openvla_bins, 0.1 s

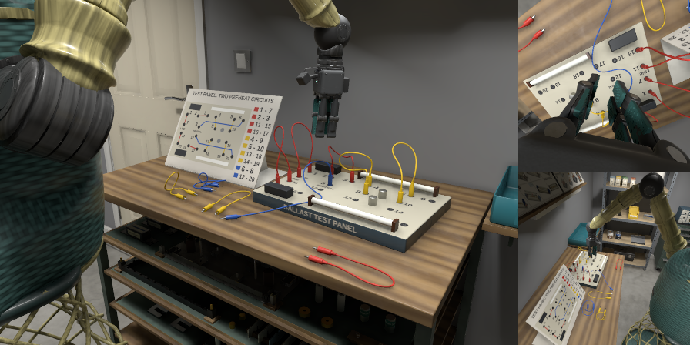R 166 -111 1003, -4 95 32, -13 -32 94, 26. Base. Camera 441, -2 -95 -33

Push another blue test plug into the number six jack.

118 130 128 129 101 111 60 128 128 128
